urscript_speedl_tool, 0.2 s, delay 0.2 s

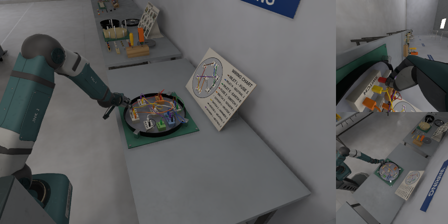R -198 683 860, 62 74 27, -40 -1 92, 0, tips 15 40 124, 18 50 125, 7 45 63. Base. Camera 766, 0 65 76, 100 0 0

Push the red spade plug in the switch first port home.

speedl(in_tool([-0.011, 0.006, -0.016, 0.00, 0.00, 0.00]), a=5)
rq_move(254)
set_thumb([-0.002, -0.100, 0.020])
set_index([-0.013, 0.120, 0.025])
set_middle([0.000, -0.009, 0.048])
set_base([0.000, 0.000, 0.00])
